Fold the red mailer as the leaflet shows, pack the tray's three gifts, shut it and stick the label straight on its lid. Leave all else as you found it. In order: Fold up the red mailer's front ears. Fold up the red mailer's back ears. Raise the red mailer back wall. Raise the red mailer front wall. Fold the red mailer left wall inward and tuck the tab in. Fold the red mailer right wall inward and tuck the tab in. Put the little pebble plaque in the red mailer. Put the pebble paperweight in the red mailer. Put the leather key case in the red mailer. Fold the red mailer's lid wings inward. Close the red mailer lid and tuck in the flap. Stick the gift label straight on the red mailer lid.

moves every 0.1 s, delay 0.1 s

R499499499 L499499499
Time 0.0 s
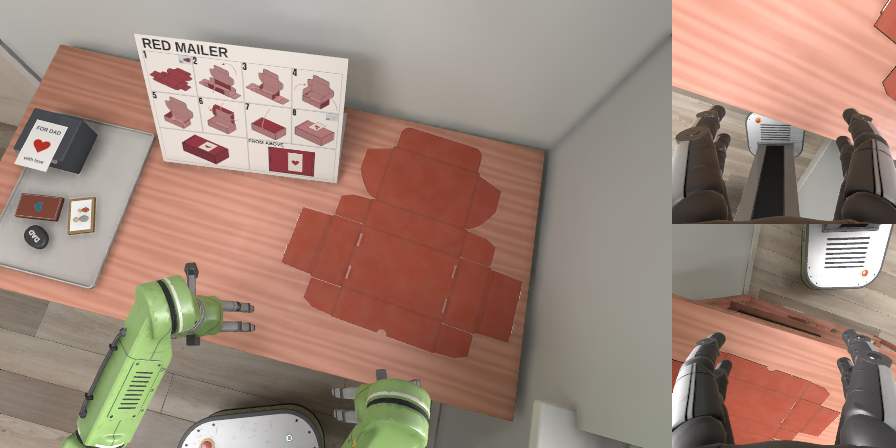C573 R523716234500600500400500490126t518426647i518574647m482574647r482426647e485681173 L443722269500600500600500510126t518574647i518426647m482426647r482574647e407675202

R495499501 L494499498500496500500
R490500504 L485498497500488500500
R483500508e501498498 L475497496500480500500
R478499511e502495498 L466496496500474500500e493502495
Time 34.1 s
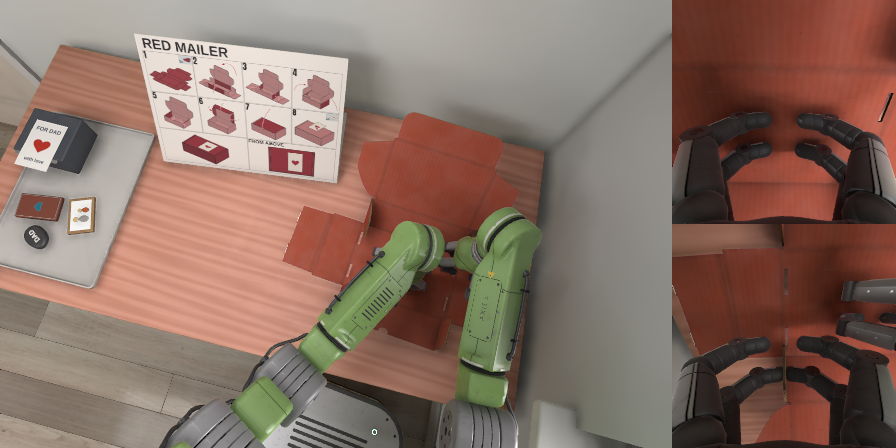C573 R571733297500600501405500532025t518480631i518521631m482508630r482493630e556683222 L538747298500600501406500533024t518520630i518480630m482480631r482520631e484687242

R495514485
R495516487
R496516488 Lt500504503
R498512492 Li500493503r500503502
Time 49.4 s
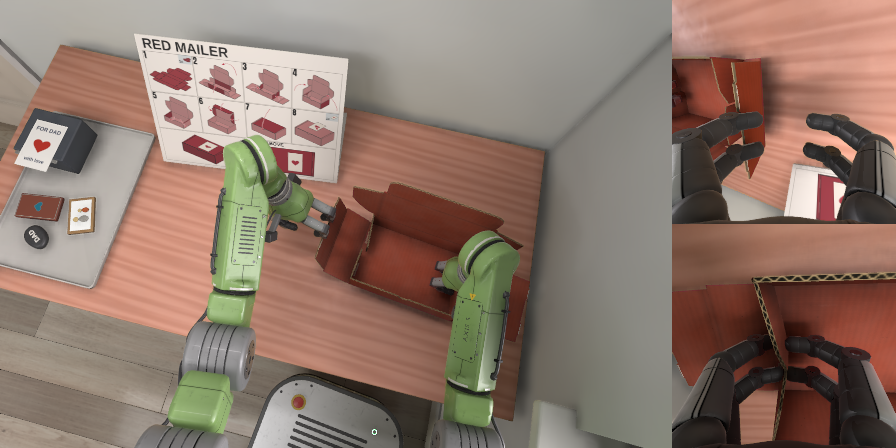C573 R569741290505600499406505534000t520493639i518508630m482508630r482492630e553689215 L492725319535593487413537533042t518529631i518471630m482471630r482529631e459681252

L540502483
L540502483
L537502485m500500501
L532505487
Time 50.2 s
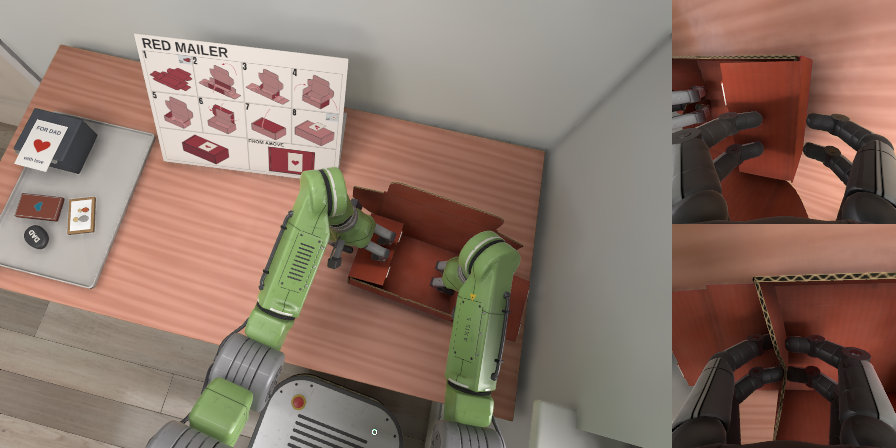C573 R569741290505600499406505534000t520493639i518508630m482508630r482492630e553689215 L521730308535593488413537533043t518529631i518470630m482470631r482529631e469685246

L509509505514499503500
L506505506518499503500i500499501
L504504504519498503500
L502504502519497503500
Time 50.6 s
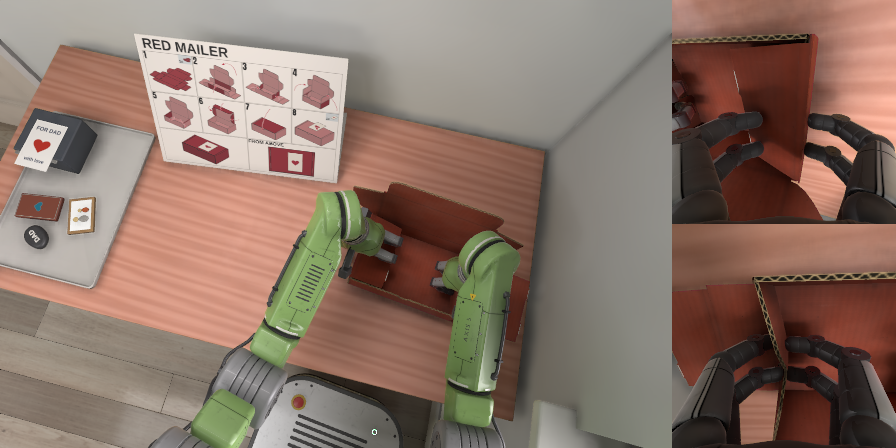C573 R569741290505600499406505534000t520493639i518508630m482508630r482492630e553689215 L524734311531595508411526538043t518530631i518470630m482470631r482530631e469688240

L500503501519497503500
L499503500519497502500i500500501m500500499
L497503501519497501500
L496504501518497500500t501499500
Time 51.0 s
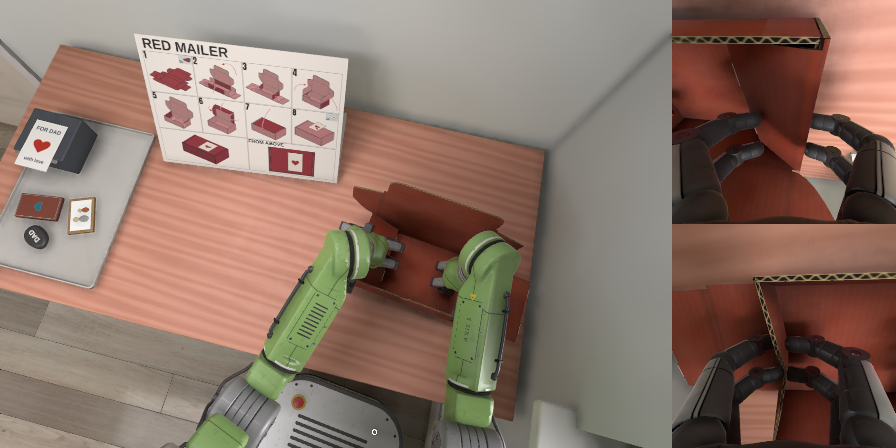C573 R569741290505600499406505534000t520493639i518508630m482508630r482492630e553689215 L524735312526590534409511539044t518530631i518470630m482470631r482530631e466693229

L496503502515497500500i500501501
L497502502509498500500
Li500502501
Lt499500500
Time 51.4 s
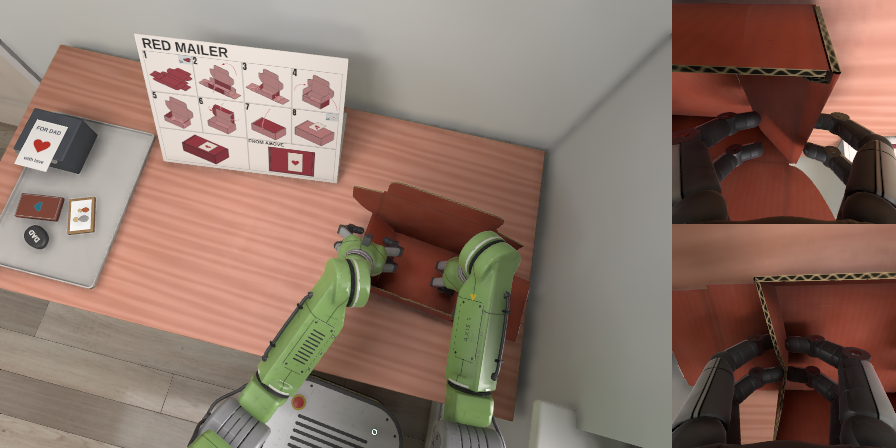C573 R569741290505600499406505534000t520493639i518508630m482508630r482492630e553689215 L523735313525583550407505538044t519529631i518469631m482470630r482530631e462696221

Li500503500
hold
R500502499t498504499 L498501500502500501500t500495500i500499500m500505500r500495500
R502502498500500501500t497506497 L498503501504499500500
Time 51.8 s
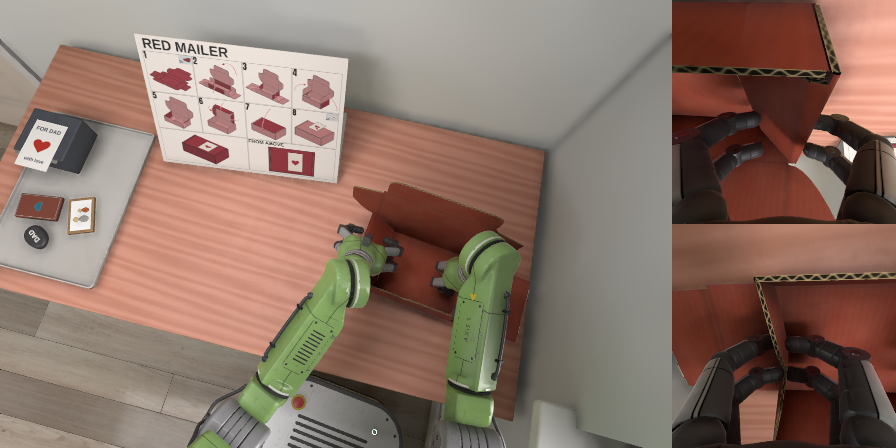C573 R569741290505600499406505534000t520493639i518508630m482508630r482492630e553689215 L523735313525583551407505538044t518529631i518469631m482470630r482529631e462696221

R505501497500500502500t497509494 L498505501506499500500r500495500
R506501497501500503500 L498505500506499500500t500498500m500505500r500495500
R505500498t500510494 L498505500506499500500
R505499498501500502500t501511494 L498505501506498500500t500498500
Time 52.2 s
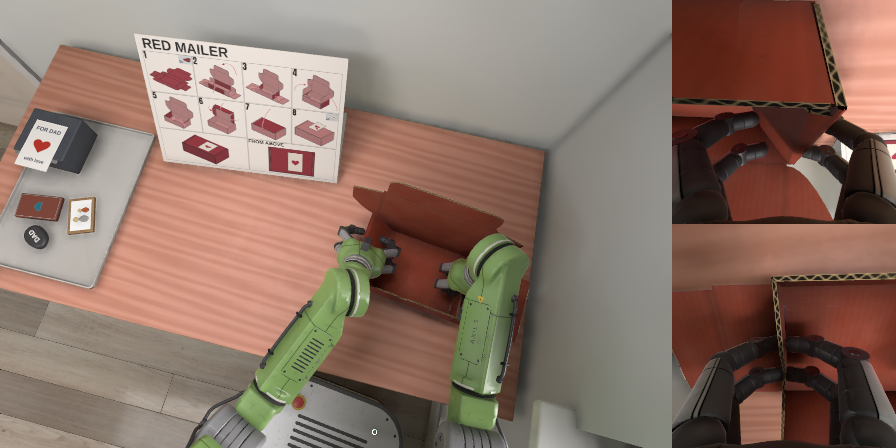C573 R571741289502600500406502535000t516494638i518508630m482507630r482493630e554689214 L523737314524578557407502536041t518524631i518467631m482477630r482523631e460697218

R504499498 L499504501505499500500r500500499
Lt500500499i500506499m500504499r500495498
R501500500 Lt500495497i500516495m500512495r500487494
Lt500489494i500524490m500519489r500479489
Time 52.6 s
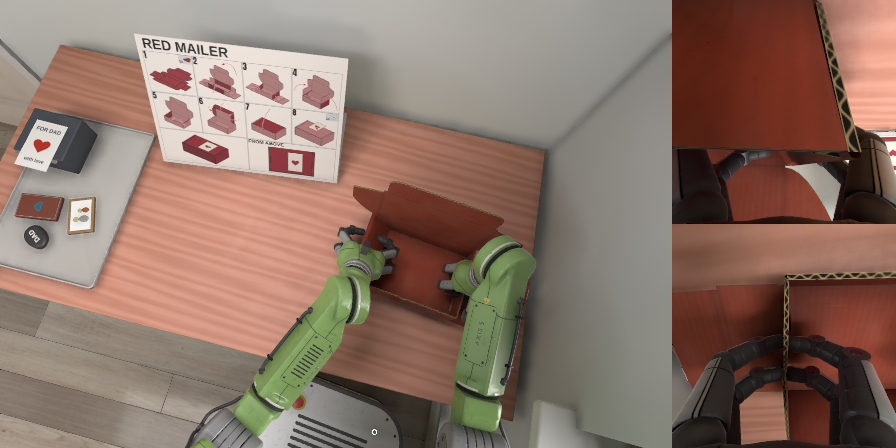C573 R572741288500600500406500535000t517495638i518509631m482508630r482493630e555690214 L522738314523575561406500535039t518523630i518468631m482480630r482521630e459697216

Lm500516491
Lt500493498i500513495m500512495r500484493
L499500499t500492497i500515493m500514493r500481490
L499501499502500500500t500492496i500516492m500516492r500480489
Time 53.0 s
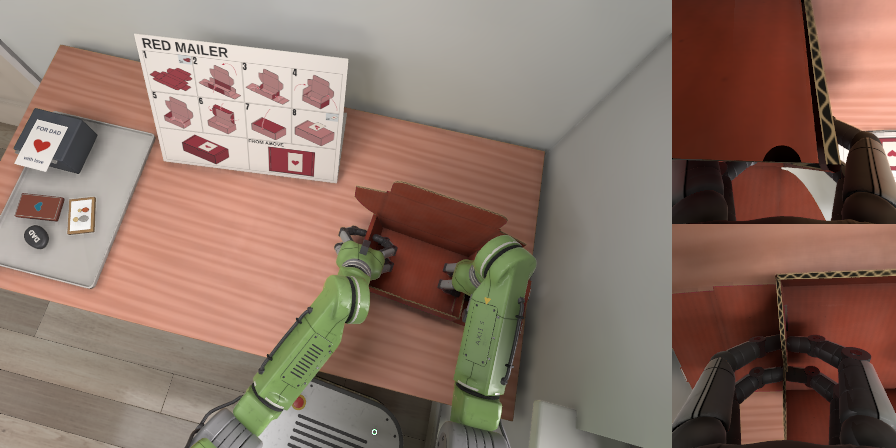C573 R573741289500600500406500534000t517495638i518509631m482507630r482493630e555689214 L522738314523575562406501535020t518516628i518479628m482487627r482516628e459697216

L498501499t500492496m500516491r500480488
R499500499 L498501500502500500500
L498502500503500500500m500517490
L497503500503501500500r500480487
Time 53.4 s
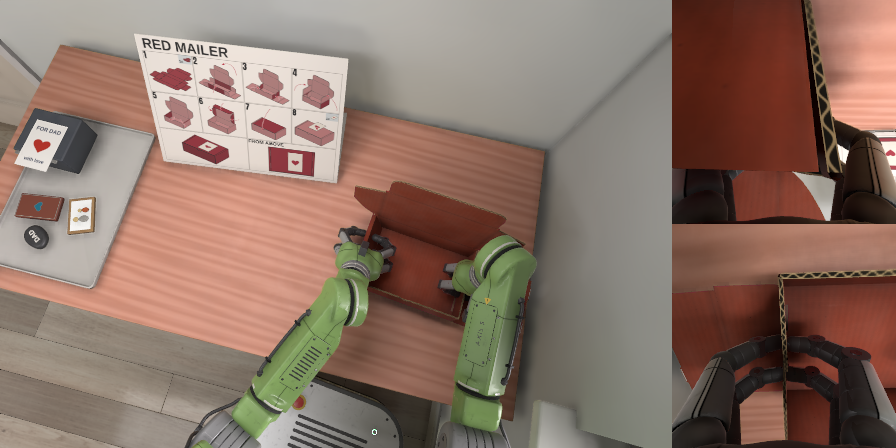C573 R572741288500600500406500534000t517495638i518509631m482507630r482493630e555689214 L522738314524574563406501534019t518515628i518480628m482487628r482515629e458697215

L497503500502501500500
hold
hold
L498503500
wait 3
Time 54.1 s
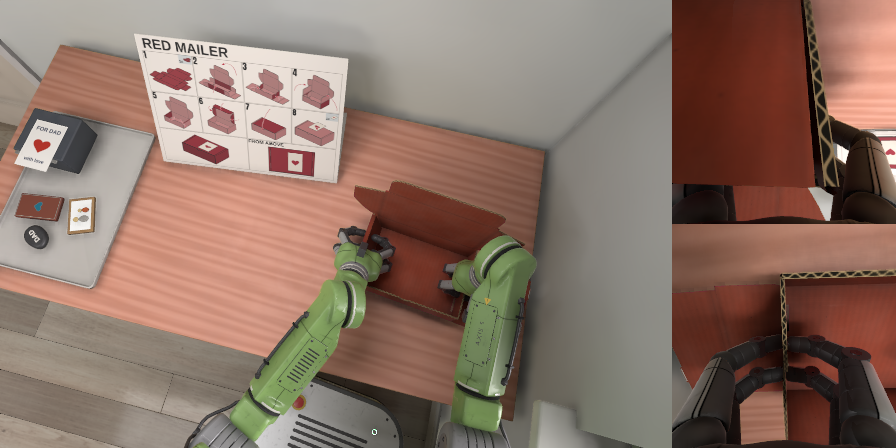C573 R572741288500600500406500534000t517495638i518509631m482507630r482493630e555689214 L522738314525572564406501535019t518515628i518479628m482487628r482515629e457698214

hold
hold
hold
hold
Li500516493m500517489r500480486
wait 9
Lt500493497i500515494m500518488r500479485
hold
hold
hold
hold
hold
hold
L497507500502500502500t500496499i500510497m500513491r500483488
L497511500502500503500t500499500i500506499m500510494r500486491
L497515500502500503500t500501501i500504500m500508495r500489492
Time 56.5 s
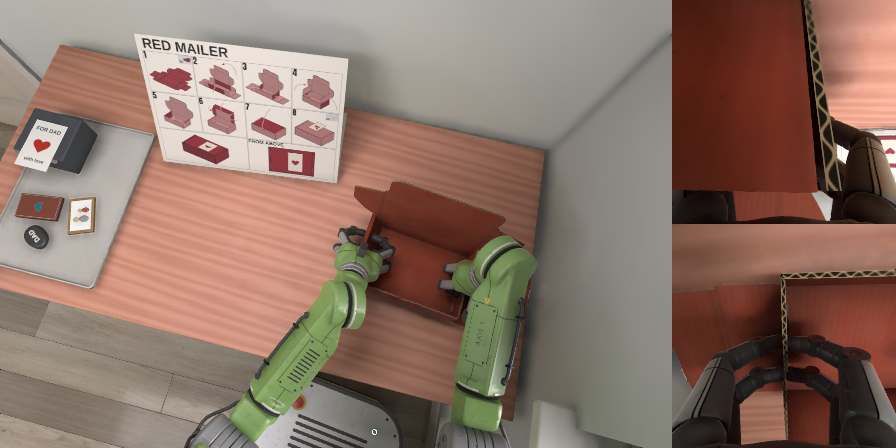C573 R572741288500600500406500534000t517495638i518509631m482507630r482493630e555689214 L522738315524572565406500535020t518515628i518479627m482487627r482515629e457698214

L497518500501500504500t500501500i500503500m500504499r500492496
L496519500t500501500i500503499m500504500r500494498
L496517500500500503500i500504499m500504500r500494499
L496516499500500503500t500501500i500503499m500504500
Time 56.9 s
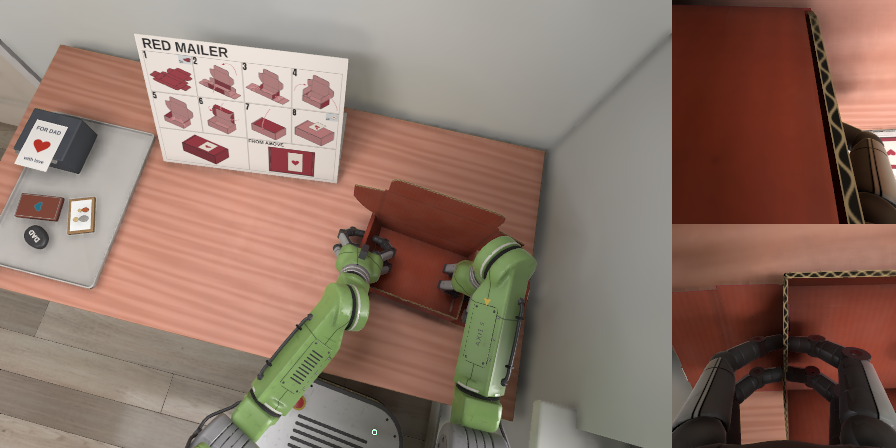C573 R572741288500600500406500535000t517495638i518509631m482507630r482493630e555689214 L522741315523571567406497535025t518517628i518476629m482485628r482516629e458698215

Lt500501501m500504500r500495499
Li500503500m500503500
Lr500495499
Lt500501500
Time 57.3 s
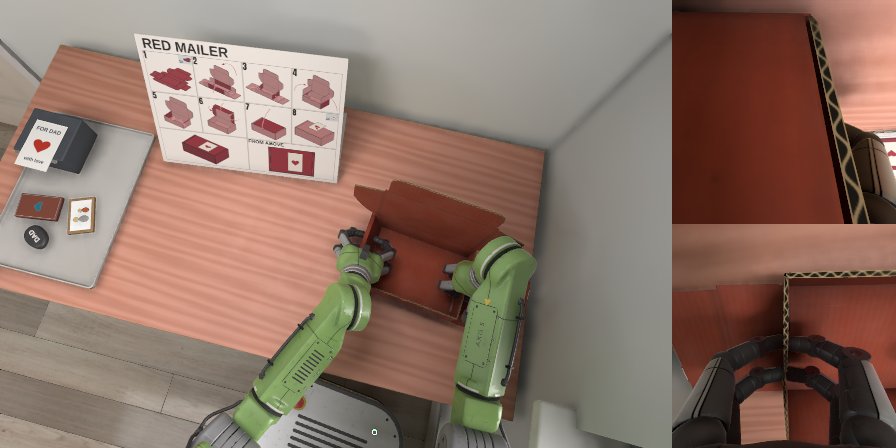C573 R572741288500600500406500535000t517495638i518509631m482507630r482493630e555689214 L522742315521572566406496535027t518518629i518475629m482484629r482517629e458698215

L496509500501500499500t500497499i500509497m500509497r500490496
L497505499500500497500t500492496i500517493m500516492r500482491
L497504500500500497500t500489494i500521489m500521488r500479487
L497504500r500479487
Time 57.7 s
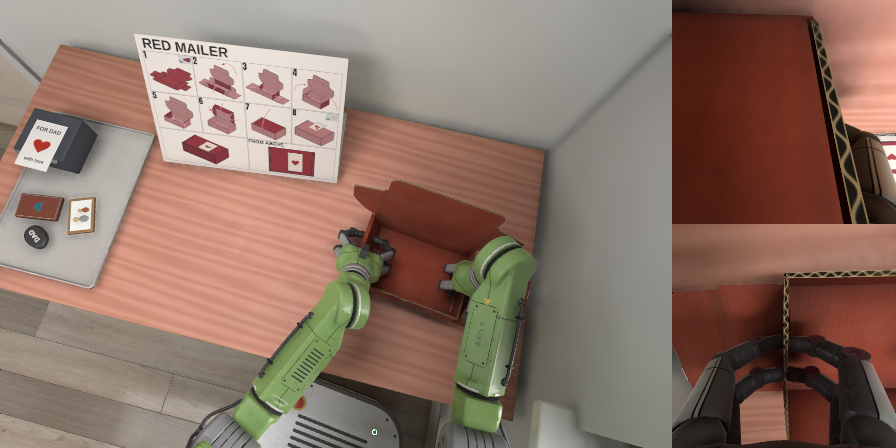C573 R572741288500600500406500535000t517495638i518509631m482507630r482493630e555689214 L522742315522573565406499534023t518516628i518477630m482484629r482516629e458698215

hold
R499499499 L499500499500500500500i500517490
Li500516490
R500500500 L500500500i500512493m500517489r500480488
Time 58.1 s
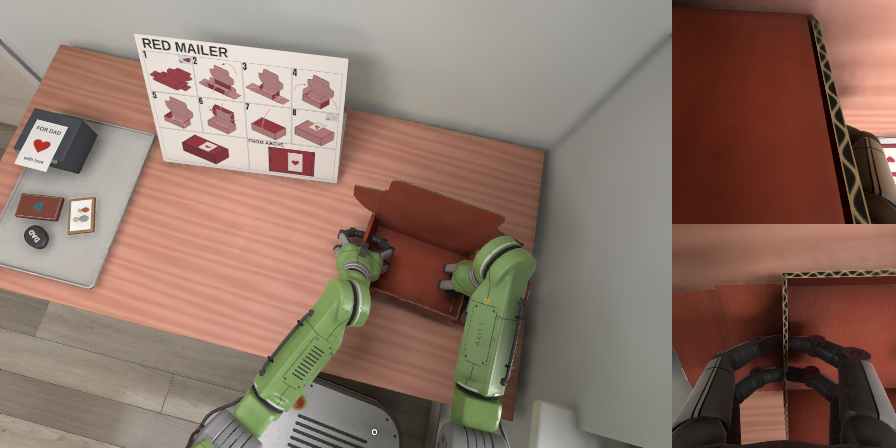C573 R572741288500600500406500535000t517495638i518509631m482507630r482493630e555690214 L521742315521575563406499533014t518515628i518484627m482488628r482514629e459698216

Li500508496
hold
R500500500 Li500507496
hold
L500502499504503497500i500507497
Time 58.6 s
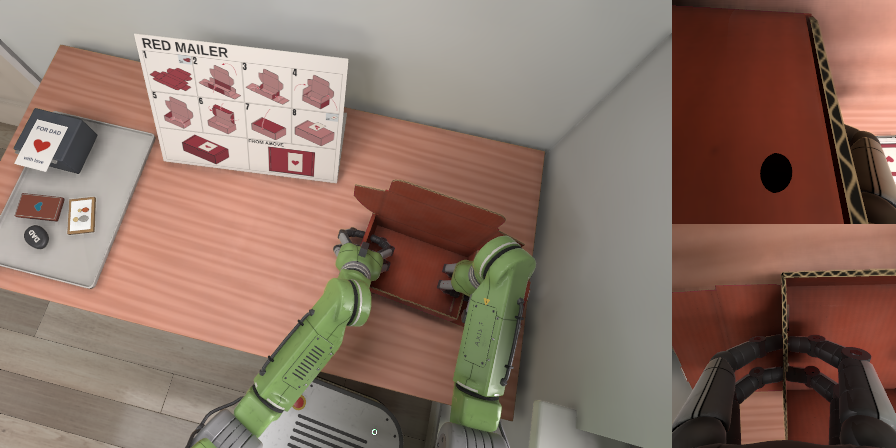C573 R572741288500600500406500534000t517495638i518509631m482507630r482493630e555690214 L521742315521574563405499533013t518514628i518485627m482488628r482514629e459698216

R501501500 L499503499505504496500
L499504499i500506497r500481487
L499505499504503498500
Lt501492494
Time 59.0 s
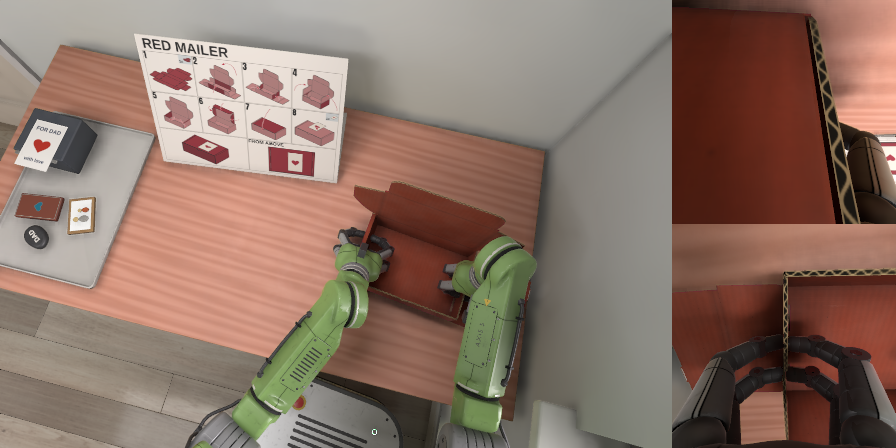C573 R572741288500600501406500535000t517495638i518509631m482507630r482493630e555689214 L521741315523573564406500534012t518514628i518486627m482489628r482514629e458698215

hold
R500501500 L499506499t500494495i500503499m500512492r500483489
L499508499504503499500t499497497i500498501m500508494r500487492
L498510500505503500500t499499498i500494503m500505496r500490494
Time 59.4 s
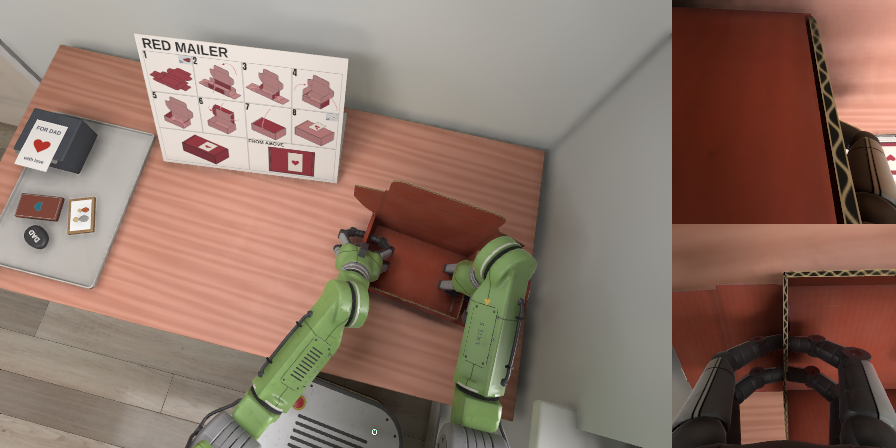C573 R572741288500600500406500535000t517495638i518509631m482507630r482493630e555690214 L521742315522573564406499534013t519514628i518486627m482489628r482514629e458698215

L498512500506503501500t500501499i500492503m500503498r500492495
L497513499t500502501i500497500m500502499r500495497
L497514499505503499500t500502501i500499499m500501500r500496498
Lt500502501i500499499m500499500r500496498
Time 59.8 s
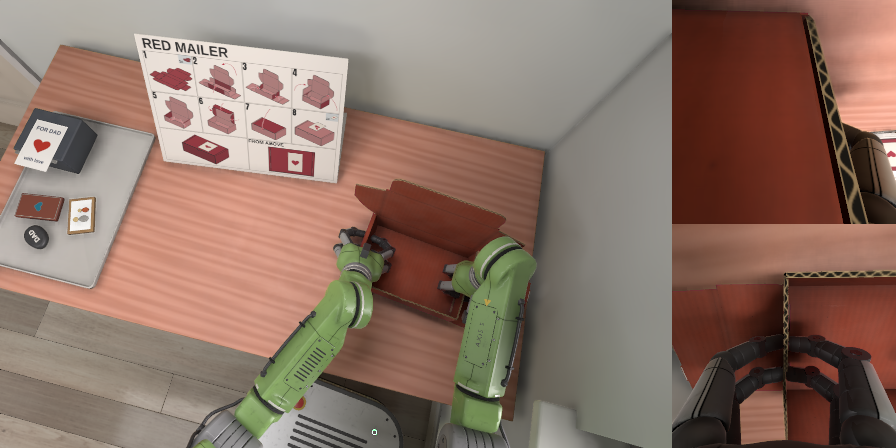C573 R572741288500600500406500535000t518495638i518509631m482507630r482493630e555689214 L521742315520573565406495535020t518516628i518480629m482489627r482515629e459698216

L497513500t500502501m500498501r500497499
Li500498501
Lt500502501i500498501m500498501r500497499
hold
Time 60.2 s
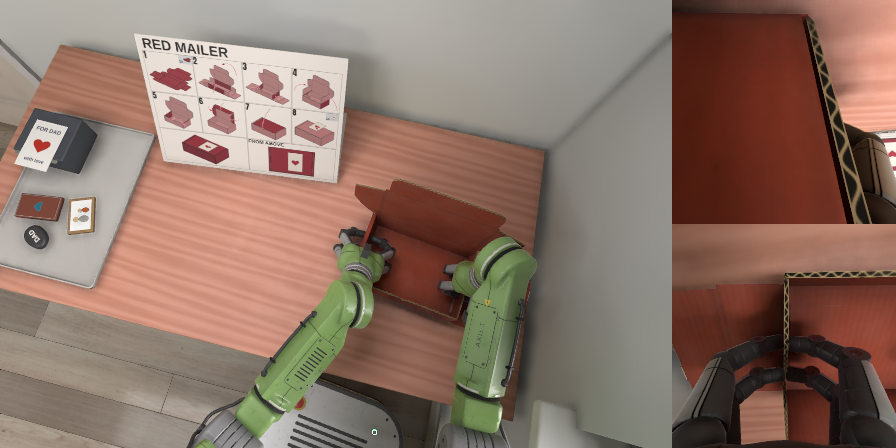C573 R572741288500600500406500535000t518495638i518509631m482507630r482493630e555689214 L522742315520573565406495535023t518518629i518479628m482487628r482516629e459698216

hold
Li500499500
Lr500496499
hold
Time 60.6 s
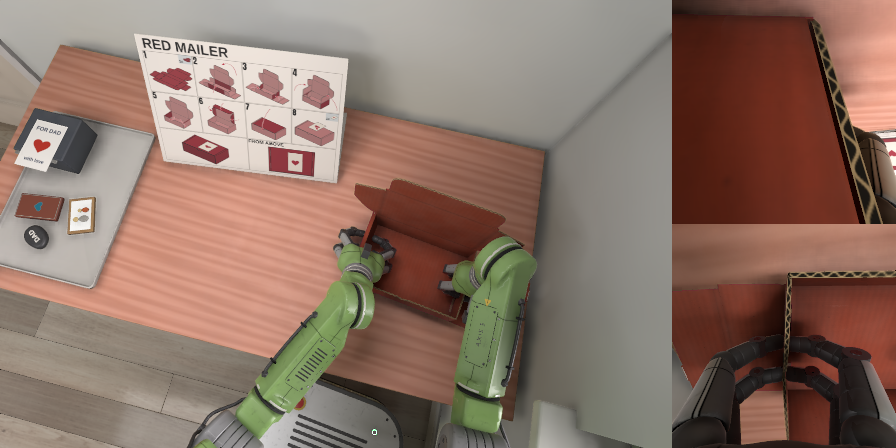C573 R572741288500600500406500535000t518495638i518509631m482508630r482493630e555689214 L522742315520573566406494535026t518520630i518477629m482486628r482517630e459698216

Lr500496499
Lt500499499i500501499m500501499r500495498
L497510499503502497500t500494497i500508496m500508496r500488494
L497509499503502496500t500489494i500516492m500515491r500480489
Lt500489494i500517492m500515491r500478487
Li500511495
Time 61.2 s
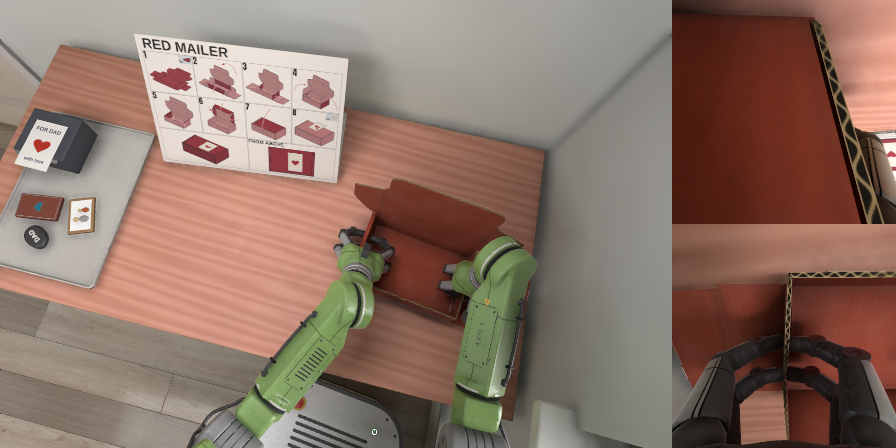C573 R572741288500600500406500535000t518495638i518509631m482508630r482493630e555690214 L522742315520573565406495534016t518516628i518484626m482490627r482516629e459698216

R499500500 L499500500500500500500i500508497
hold
R500500500 Lr500482488
L500500498t501495497i500503499r500483490
